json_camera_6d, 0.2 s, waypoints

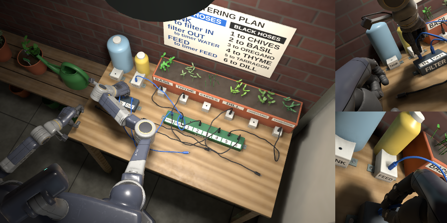R -243 -92 1642, 4 40 92, 67 -69 27, 0, tips 16 40 124, 24 51 125, 6 56 125, -10 42 60, -21 40 54. L -432 28 1548, 41 11 91, -34 94 4, 26, tips 17 -18 107, 16 -75 108, 7 -44 74, -10 -40 66, -22 -39 59. Base. Camera 2372, -2 -42 -91
{"right": {"position": [-0.243, -0.092, 1.642], "rotation": [-0.743, -0.603, 0.291, 0.668, -0.693, 0.271], "gripper": 0.000, "thumb": [0.016, 0.040, 0.124], "index": [0.024, 0.051, 0.125], "middle": [0.006, 0.056, 0.125], "ring": [-0.010, 0.042, 0.060], "little": [-0.021, 0.040, 0.054]}, "left": {"position": [-0.432, 0.028, 1.548], "rotation": [0.847, 0.322, -0.424, -0.339, 0.940, 0.037], "gripper": 0.026, "thumb": [0.017, -0.018, 0.107], "index": [0.016, -0.075, 0.108], "middle": [0.007, -0.044, 0.074], "ring": [-0.010, -0.040, 0.066], "little": [-0.022, -0.039, 0.059]}, "base": [0.000, 0.000, 0.000]}

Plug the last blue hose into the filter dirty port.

{"right": {"position": [-0.238, -0.084, 1.655], "rotation": [-0.741, -0.602, 0.298, 0.670, -0.688, 0.278], "gripper": 0.000, "thumb": [0.016, 0.046, 0.122], "index": [0.023, 0.050, 0.124], "middle": [0.006, 0.053, 0.124], "ring": [-0.010, 0.042, 0.058], "little": [-0.021, 0.040, 0.054]}, "left": {"position": [-0.432, 0.028, 1.548], "rotation": [0.847, 0.321, -0.423, -0.339, 0.940, 0.036], "gripper": 0.026, "thumb": [0.016, -0.018, 0.107], "index": [0.016, -0.075, 0.107], "middle": [0.007, -0.044, 0.074], "ring": [-0.010, -0.040, 0.066], "little": [-0.021, -0.039, 0.058]}, "base": [0.000, 0.000, 0.000]}
